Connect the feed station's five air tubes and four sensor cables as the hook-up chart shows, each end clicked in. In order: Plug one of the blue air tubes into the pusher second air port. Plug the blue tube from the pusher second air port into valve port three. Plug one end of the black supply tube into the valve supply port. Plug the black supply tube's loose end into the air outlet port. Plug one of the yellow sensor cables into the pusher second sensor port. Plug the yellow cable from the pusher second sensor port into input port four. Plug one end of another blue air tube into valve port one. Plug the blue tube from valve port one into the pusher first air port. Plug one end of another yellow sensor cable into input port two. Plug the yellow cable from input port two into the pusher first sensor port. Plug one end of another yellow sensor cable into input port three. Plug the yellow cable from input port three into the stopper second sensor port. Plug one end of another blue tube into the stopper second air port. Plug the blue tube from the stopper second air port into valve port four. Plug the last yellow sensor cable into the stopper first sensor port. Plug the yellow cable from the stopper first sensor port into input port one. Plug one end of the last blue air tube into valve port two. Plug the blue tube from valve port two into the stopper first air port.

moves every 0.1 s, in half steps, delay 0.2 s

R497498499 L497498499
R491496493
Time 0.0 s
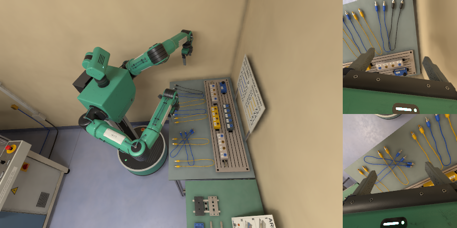C556 R473761416500600499539501592110e431716335 L504743535500600500539500592110e459661458

R480494482
R465490469502500499500
R451484455
R439482441
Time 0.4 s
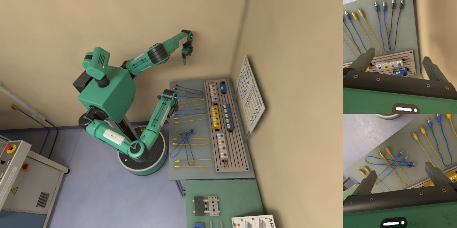C556 R471761414500600500539500592110e429716333 L504743535500600500539500592110e459661458

R429478432
R423476428
R422476426e429488428
R420478427
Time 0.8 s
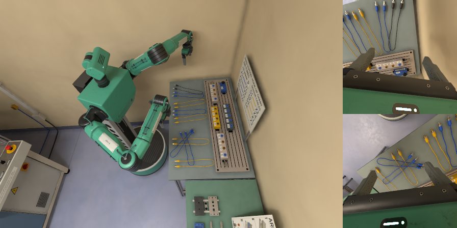C556 R458757401501600500539499592110e420716320 L504743535500600500539500592110e459661458

R420478427
R421476424
R421476424
R422476426
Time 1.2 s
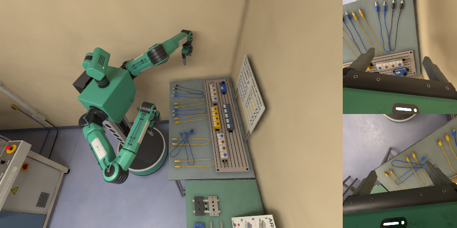C556 R442752386501600500539499592110e404714305 L504743535500600500539500592110e459661458

R423476428
R422478426
R422478426
R420476427498500501500e376498467
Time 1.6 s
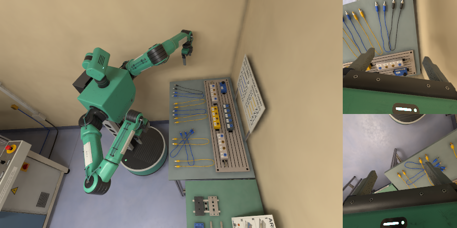C556 R423747368501600501539499592110e377714291 L504743535500600500539500592110e459661458

R421476429
R423476428
R423476428
R423476428
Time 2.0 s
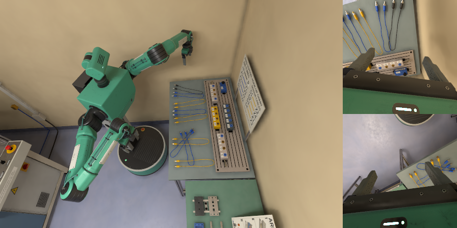C556 R409743355501600500539500592110e356714286 L504743535500600500539500592110e459661458

R425476429
R432478435
R441482446
R455486460
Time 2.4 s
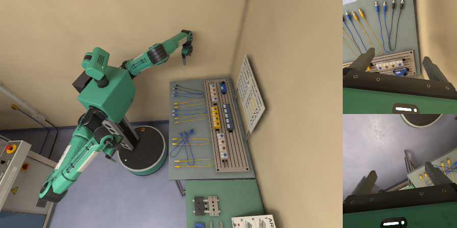C556 R391738338501600500539499592110e321718288 L503743535500600500539500592110e459661458

R469488472
R483492485
hold
R498498501
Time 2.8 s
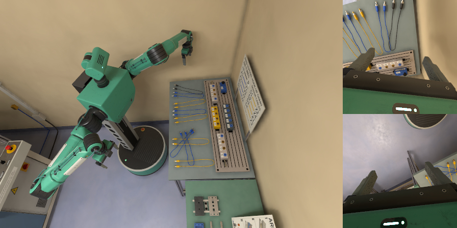C556 R384736331500600500539500592110e310719291 L504743535500600500539500592110e459661458

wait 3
R498498505
R498496505
R498496505
hold
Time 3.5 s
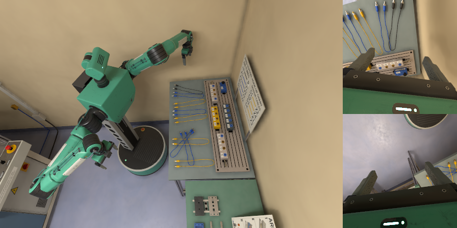C556 R384736331500600500539500592110e309719292 L504743535500600500539500592110e459661458

hold
hold
B501497502
B504490507
B509480515
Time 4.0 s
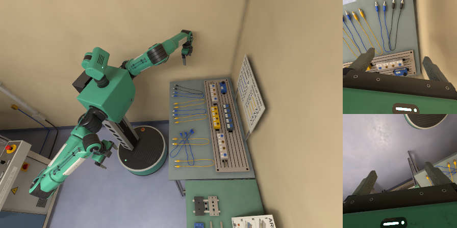C556 R384736331500600500539500592110e310719291 L504743535500600500539500592110e459661457

B513469523
B517460529
B520453535
B524447540
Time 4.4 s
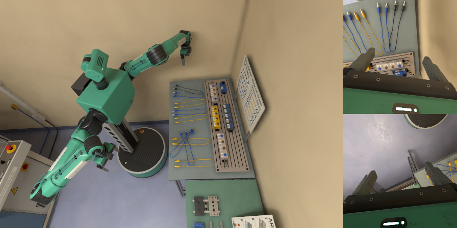C556 R389736325500600500536500593110e316719281 L500743534500600500535500594110e459661454

B526442543
B527439545
B528437546
B528438546
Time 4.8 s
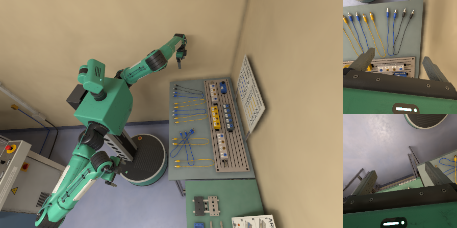C556 R403736305500600500525500597110e336719254 L491743525500600500525500597110e459661442

B526441545
B524445542
B522450537
B519457531
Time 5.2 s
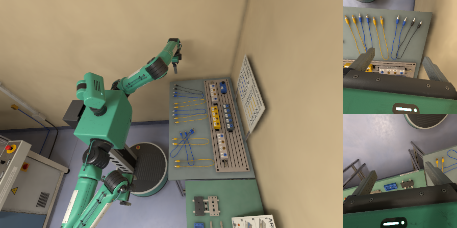C556 R427736282500600500510500600110e371719220 L480742512500600501510500600110e461661425

B514466525
B510475518
B506485511
hold
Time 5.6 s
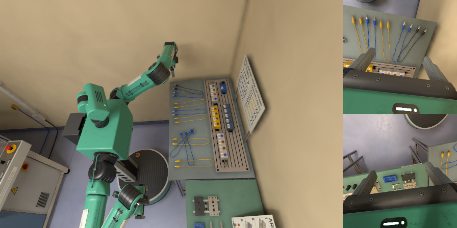C556 R440736272500600500502500600110e387719207 L475743505500600501502499600110e462661418

hold
hold
hold
hold
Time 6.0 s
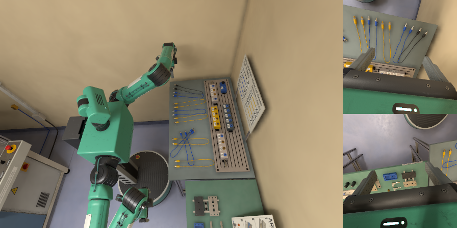C556 R443736270500600500500500600110e391719204 L473743504500600500500500600110e463661416

hold
hold
hold
L500496511502502506500
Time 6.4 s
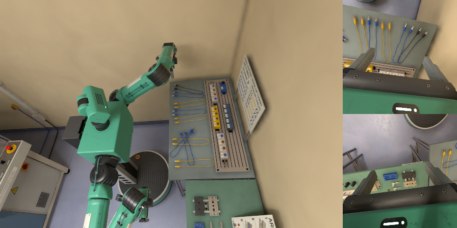C556 R443736270500600500500500600110e391719204 L474743504500600500500500600110e463661416

L507490517506506515489
L512484523512510523500
L515480531514512529481
L516478534516514533500
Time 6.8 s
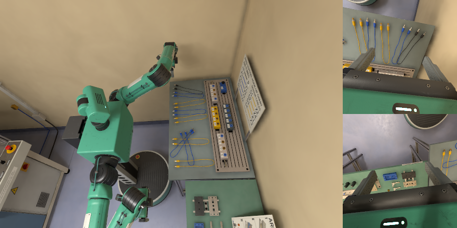C556 R443736270500600500500500600110e391719204 L474742506495600502502498600106e464663415

L517478536516514533489
L517476536516514533500
L517476536516514533489e524540510
L517474536516514533500e522540511
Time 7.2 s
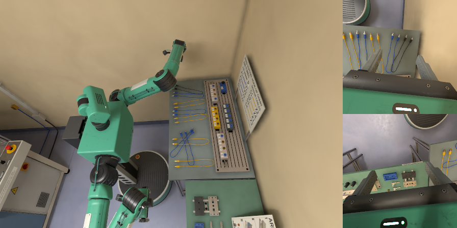C556 R444736270500600500500500600110e391719204 L478737512474595515513488598076e470672414

L516474534515514531489
L518474534515514531500
L519474535516514533489
L519474535516514533500
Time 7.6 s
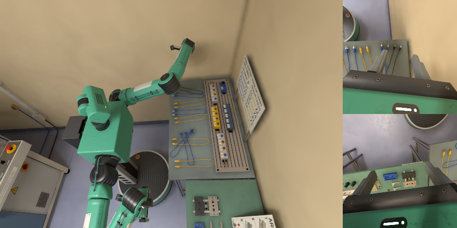C556 R443736270500600500500500600110e391719204 L483732519455584529527482595054e475681416

L521472535516514533489
L521472535516514533500
L520472533516514533500
L521472530516514533500e513540516
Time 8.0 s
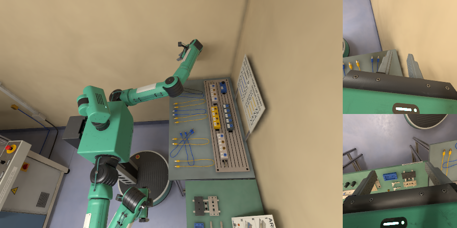C556 R443736270500600500500500600110e391719204 L488726526440567543541480589032e479691419

L524470527517514532500
L526470522517514530500
L528470516517514532500
L531470511517514532500
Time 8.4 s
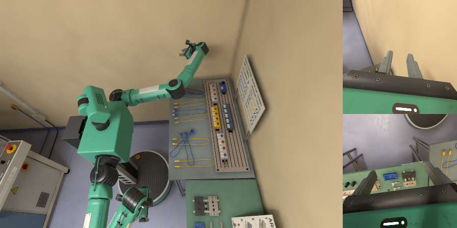C556 R443736270500600500500500600110e391719204 L494720533431543558556481580032e483702422

L533472506519516531500
L536470503519516529500
L534468499519516529500
L536468498519516529500
